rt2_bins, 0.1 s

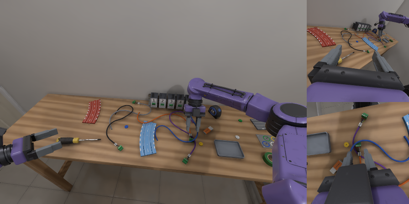R 475 -324 861, -48 16 -86, 32 95 0, 37. L 530 280 941, 38 -90 -22, -89 -42 19, 94. Base. Camera 131 -22 1413, 72 -20 -67, -27 -96 0

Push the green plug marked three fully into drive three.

0 128 128 128 128 128 128 156 128 128 128 128 128 128 0 128 128 128
